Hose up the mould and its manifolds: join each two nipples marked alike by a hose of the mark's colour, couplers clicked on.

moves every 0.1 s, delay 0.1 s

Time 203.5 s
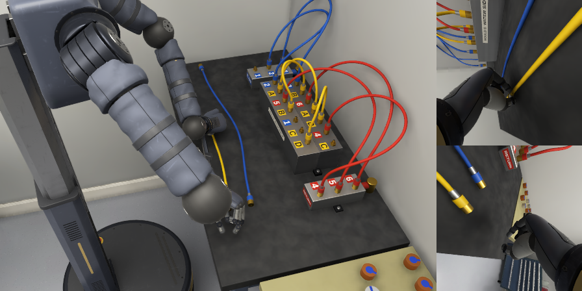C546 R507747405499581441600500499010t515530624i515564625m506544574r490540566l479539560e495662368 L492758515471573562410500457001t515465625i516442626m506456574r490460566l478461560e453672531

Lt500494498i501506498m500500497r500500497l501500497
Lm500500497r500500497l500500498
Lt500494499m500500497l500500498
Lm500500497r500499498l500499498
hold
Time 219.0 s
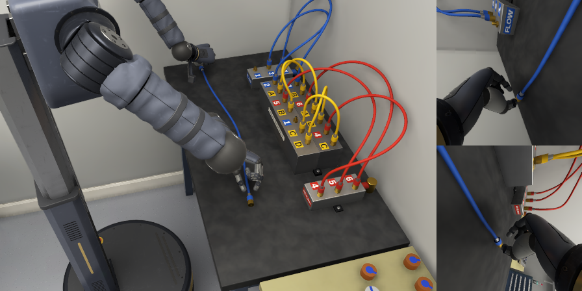C546 R523750444508574434599500511010t515529624i515564625m507544574r490540566l479539560e503671405 L482750602480575564404500471010t515471625i515435625m506456574r490460566l479461559e424648584

R500509499500502500500 L499509500502499500500
R500517499500503500500 L500516499502498500500e510512490
R501517499 L500517499
R501514499 L500514500
R500509500 L499509500
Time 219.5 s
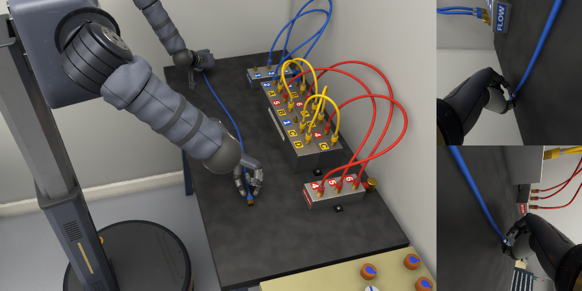C546 R523757444505574433600500508010t515529624i515564625m507544574r490540566l479539560e501674408 L482757602479573565405500469010t515471625i515435625m506456574r490460566l479461559e427653581

R499504500 L500504500
hold
Rt500502500i500497499 Lt500499500
Rt501506499i501492498m500500497r500500498l501501498 Lt500495500i500504500
Rt501504499i501495499r500500497l501500497 Lt500494500
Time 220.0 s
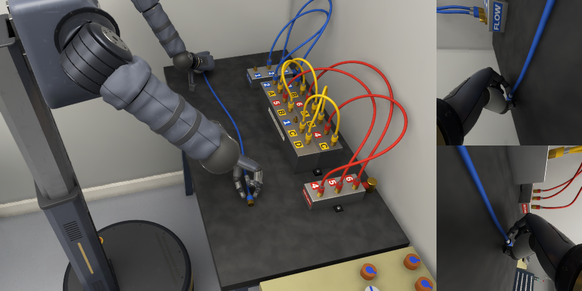C546 R523758444506574433600500508009t515530624i515563625m507544574r490540566l479539560e500675409 L482758602479573565405500469010t515471625i515436625m506456574r490460566l479461559e427655579

Rt501503499i501497499m500500497r500500497l501500497 Lt500494500i500505500
Ri500499500m500500497r500500497l500500497 Lt501495500i501505500
Rt500502500i500498500m500500497r500500497 Lt501495500i501505500
Rm500500497l500501498 Lt500498500i501506500
Rt500501500m500500497r500501498 Lt500497499i500504499
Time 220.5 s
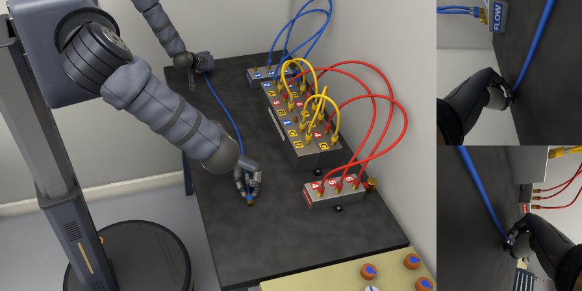C546 R523758444506574433600500508003t515534623i516559624m507544569r490540561l479539555e500675408 L482758602479573565405501469001t515464625i516440626m506456574r490460566l479461559e427655579

Rt500502500i500498500l500501499 Lt500492497i501508497m500500498r500500498l500500499
Rt500503499i500497499m500500498r500501498l500501499 Lt501488496i502511496m500500497r500500497l501500497
Rt501504499i501496499m500500498l500501498 Lt501493498i501507498m500500497
Ri501497499m500500498r499501498 Lm500500497r500500497l501500497
Rt500501500i500498499 Lm500500497r500500497
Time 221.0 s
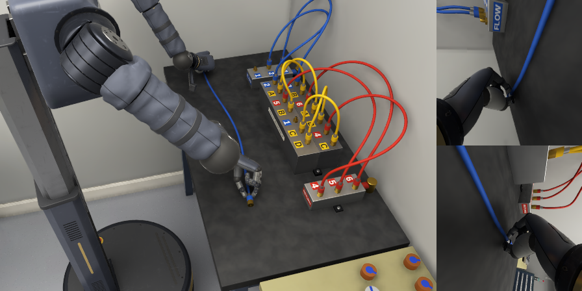C546 R523758444506574433600500508002t515535623i516558624m507544565r490541559l479541553e500675409 L482758602479573565405501469000t515463624i516441626m506456571r490460563l479461557e427655579

Rt500502500i500497499 Lm500500497l500499498
Rt500501500i500498499r500501499 Lm500500497r499499498
Ri500499500m499500501r500501500 Lt501493498i502508497l500499499
R500499500t501503499i501497499 L500499500t501491497i502510496m500500497r500499498l500499499
R500489500502499500500t500502499i500498499 L500489500499500499500t501490497i502511496m500500497r500499497l500499498
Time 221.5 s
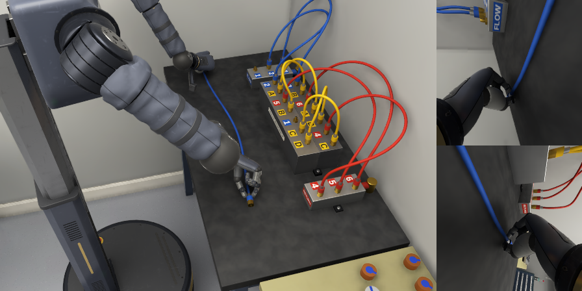C546 R523758444506574433600500508002t515534623i516558624m506544565r490542558l478541552e500675409 L482758602479573565405501469000t515463624i516441626m506456567r490459560l479460554e427655579

R500476500504498499500t501500500i500499500 L500476500497500498500t501491497i501509497m500500497
R500464500507498497500t500501500i500498500r500499501l500500501e513483479 L500464502494500496500t500494498i500506498m500500499r500499498e484471521
R499456500509498497500t500502500m500500501e515479476 L499456503492499495500m500500501r500499500e479465523
R499450502510498497500t500504499i501496499e513478474 L499450503491499494500t501493498i501508498r500500501l500500501e472463523
R499448503512499497500t500505499i501495499m500500499r500501499l501500499e511479474 L499448503490499493500t501491498i501509498e467464520
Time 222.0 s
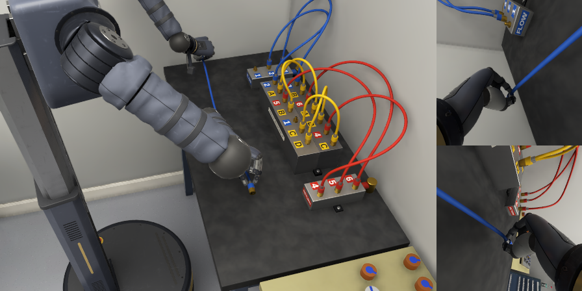C546 R523741444511582443599495512002t516534624i516558625m506544566r490542559l478541553e505668399 L482741602484580557405504469000t515464624i516442625m506456565r490458558l478459552e420643588

R500448504514500498500t500506498i500494498r500501498e509479475 L499448505488498492500t501490497i502510497m500500499r500500499l500500499e464466515
R500448506515500498500t500507498i500494498m500501498e506480477 L499450505487497491500t501489496i502511496m500499498e462469512
R499450508515501497500t501508497i501493497m500501498l500501499e505482481 L499452504486496491500t501487496i502513496r500499498l500499498
R498454509516503498500t501509497i502491497r500501499e503485485 L499454504486495491500
R499459510517504498500e502488488 L499459504486495491500m500500499
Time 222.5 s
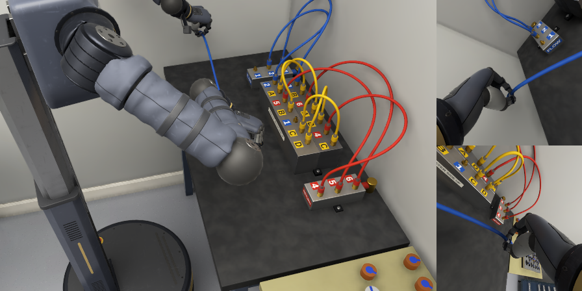C546 R523713449515594468599487508001t515535623i516557624m506545563r490542557l478542552e510656386 L482714604496593536408511462000t515463624i516442626m507455564r490457557l478458551e400625596

R499465511516504498500 L499465503485495491500i502513495
R499470513516505498500 L499472502485495491500
R499475515517506499500 L500476502486494491500
R500480516517507499500 L500481500485493492500
R500484517516508499500 L500484499485493492500
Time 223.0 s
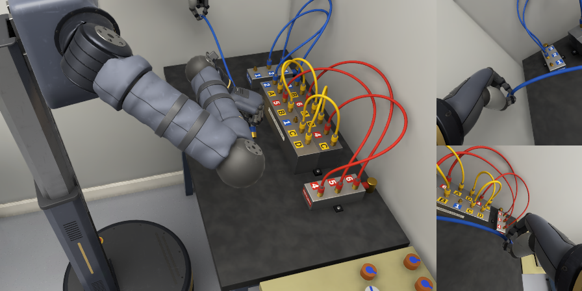C546 R522696457516599498599484494001t516535623i517557625m506545563r490543556l478542551e510653381 L482697604511599510415514449000t515463625i516442626m507455563r490457556l478458551e384618595

R499489519516508499500 L500488498486493492500
R499492520516508499500e499507509 L501492496486493493500
R501494521516508500500e499507511 L502496495485493493500
R502496522515509500500e498511513 L503498494485492493500
R503499522515510500500e497514516 L504499492486492494500
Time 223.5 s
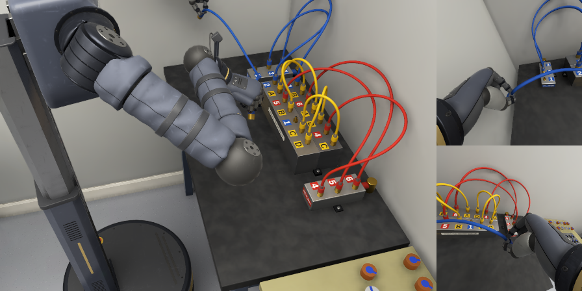C546 R522690469519595526596488474001t516535623i517557625m506545563r490543556l478542551e510656386 L483692601526595484426510434000t515463625i516442626m507455563r490457556l478458551e378617594

R504500522514511500500e496515518 L506499491487492494500
R506502522513512499500e496514521 L508500490488493495500
R507502522512514499500 L510501489488493495500
R510502522510515499500 L513502489489493495500
R512502521509515499500 L515502489490494496500
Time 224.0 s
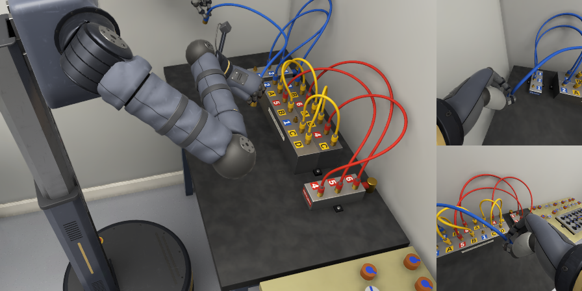C546 R526691483528586543586497450001t516535623i517557625m506545563r490543556l478542551e508664397 L488692595540586467437500423000t515463625i516442626m507455563r490457556l478458551e380618595

R515502520508516499500 L518502489491494497500
R516503520507516499500 L521504489493494497500
R520505520506517498500e496505532 L526508490494495497500
R523509520505516497500e497502531 L531514492494495497500
R527512518504513497500e497501526 L537521497495495496500
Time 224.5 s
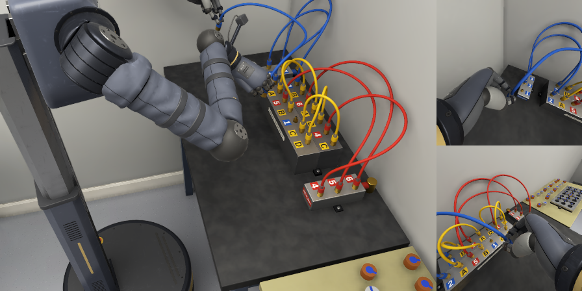C546 R536693494544579543566504425001t516535623i517557625m506545563r490543556l478542551e505670414 L501694589549577459445491417000t515463625i516442626m507455563r490457556l478458551e389622596

R528516515503509497500e497501520 L540529501497496496500
R528520511502506496500e497501514 L539533503500498496500
R527523508502503496500e498501510 L537535503501499495500
R527527507502501495500e497501508 L534536503502499495500
R526532506501500495500e496502509 L532538503502499495500
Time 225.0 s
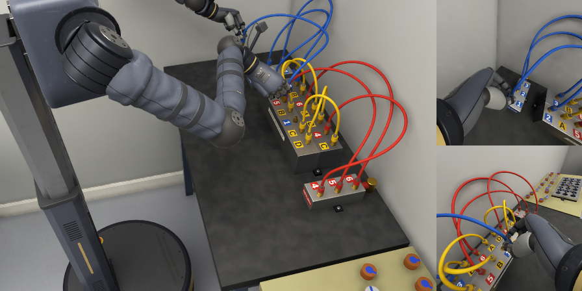C546 R552703502554574540556504417001t516535623i517557625m506545563r490543556l478542551e503670424 L523712590557572459448492415000t515463625i516442626m507455563r490457556l478458551e410636592

R523534505501499495500e494504510 L526538502502499495500
R518534505501499495500e493505510 L519536500502499495500
R510529502501500496500e493504509 L510529500502499495500
R504520501501500497500 L503521500
R501510500 L500511500501499498500
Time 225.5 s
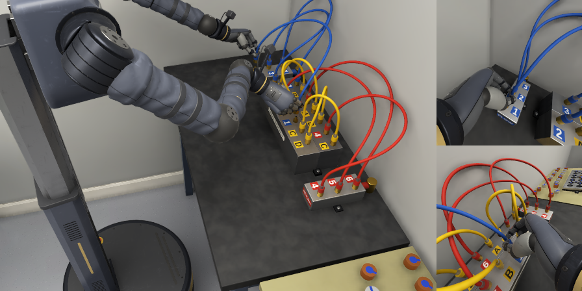C546 R562720504561568541556500417001t515535623i517557625m506545563r490543556l478542551e500672430 L534730590563567461449499414000t515463625i516442626m507455563r490457556l478458551e422658580

R499503500
hold
hold
R500501499502498498500 L500501500500500497500
R500502498504497496500 L499503500499500495500
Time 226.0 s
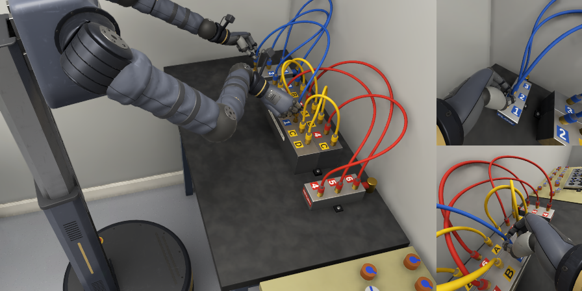C546 R562722505561567542556500417001t515535623i517557625m506545563r490543556l478542551e499673431 L534732590565566462449500414000t515463625i516442626m507455563r490457556l478458551e422662576

R499503497505497496500 L497503499
R499502498506497496500
R499502498505497496500
R499503499504497497500 L500501500
R500504499503498498500e493507496 L500502500
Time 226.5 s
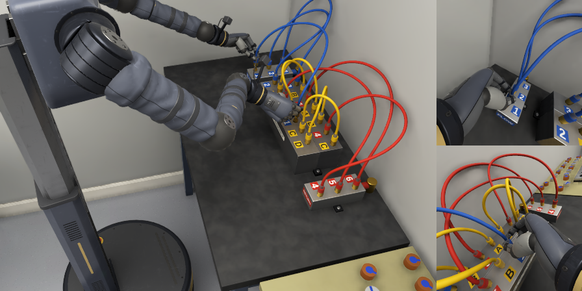C546 R562723504563558552561503421001t515535623i517557625m506545563r490543556l478542551e498675426 L534733590567564462449501414000t515463625i516442626m507455563r490457556l478458551e420666574

R500504500e492507500 L500503500
R499504500e495504502 L500504500
R500505499 L500505500
R500506499 L500506500
R500507500 L500507500
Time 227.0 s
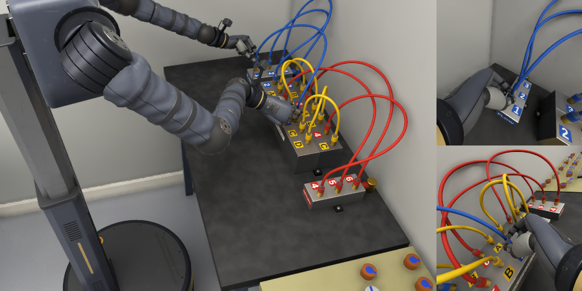C546 R562726504563556553562504422001t516535623i517557625m506545563r490543556l478542551e495677425 L534735590567564462449501414000t515463625i516442626m507455563r490457556l478458551e421668572

L499506500
R500505500
hold
hold
R500510501t500510497i501490496 L500510500t501485495i503514495
